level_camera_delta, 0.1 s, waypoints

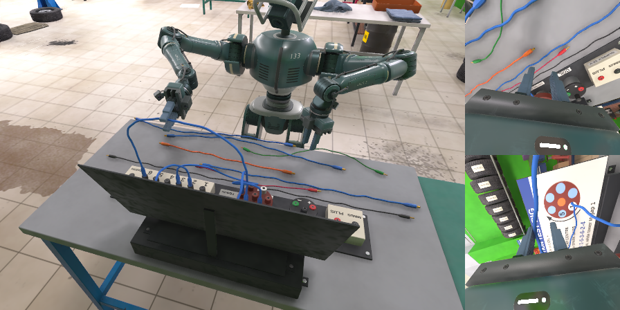R -195 445 665, -22 22 -95, 4 98 21, 31. L 280 596 764, -7 100 -4, 43 0 -90, 32. Base. Camera 779, 0 65 76, 100 -1 0

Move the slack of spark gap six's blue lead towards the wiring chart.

R500500499500500500478 L500500500499500500500 B500500500
